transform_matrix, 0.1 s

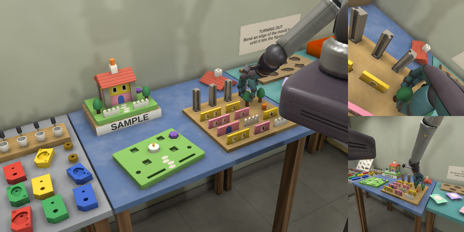R 492 -226 43, 0 0 -100, 97 -25 0, 27, tips 15 24 124, 23 66 125, 6 66 126, -10 41 63, -21 39 57. Base. Camera -181 748 671, 64 -56 -52, -67 -74 -4
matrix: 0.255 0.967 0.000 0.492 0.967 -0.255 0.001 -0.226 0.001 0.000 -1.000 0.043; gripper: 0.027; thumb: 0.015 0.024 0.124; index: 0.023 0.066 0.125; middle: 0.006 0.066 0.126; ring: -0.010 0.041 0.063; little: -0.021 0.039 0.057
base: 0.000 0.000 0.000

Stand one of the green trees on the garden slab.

matrix: 0.255 0.967 0.000 0.491 0.967 -0.255 0.000 -0.225 0.000 0.000 -1.000 0.064; gripper: 0.012; thumb: 0.015 0.031 0.123; index: 0.023 0.064 0.125; middle: 0.006 0.061 0.124; ring: -0.010 0.041 0.060; little: -0.021 0.040 0.055
